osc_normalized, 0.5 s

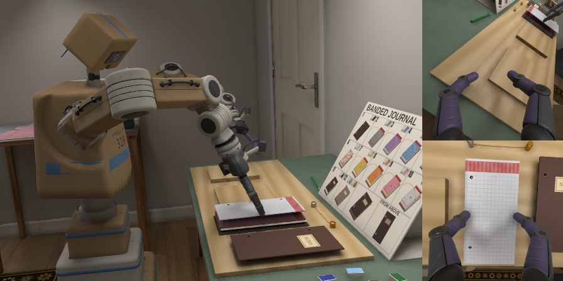R 461 -385 62, 39 0 -92, 1 -100 1, 81, tips 0 -50 146, 0 47 147. L 536 115 72, 22 -76 -62, -80 -50 33, 54, tips 0 36 146, 0 -35 146. Base. Camera 266 -1430 465, 9 97 -22, 99 -10 -6

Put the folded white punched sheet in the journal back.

[-0.002, 0.000, -0.091, 0.000, 0.000, 0.000, -0.05, 0.000, 0.000, 0.000, 0.000, 0.000, 0.000, 0.000, 0.000, 0.000, 0.000, 0.000, 0.000, 0.14, 0.000, 0.000, 0.000, 0.000, 0.000, 0.000, 0.000, 0.000, 0.000]
